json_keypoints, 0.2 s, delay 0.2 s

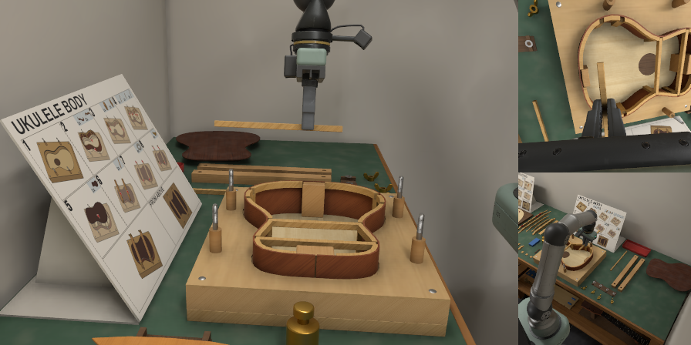R 531 94 201, 1 20 -98, 0 98 20, 7. Base. Camera 545 995 398, 7 -95 -31, -100 -8 1
{"arm": {"points": [529.6, 69.3, 318.2, 530.9, 80.7, 198.0, 530.9, 107.1, 203.5]}, "base": [0.0, 0.0, 0.000]}

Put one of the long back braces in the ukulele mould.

{"arm": {"points": [466.6, 118.8, 266.7, 468.4, 149.1, 150.2, 468.3, 168.0, 156.8]}}
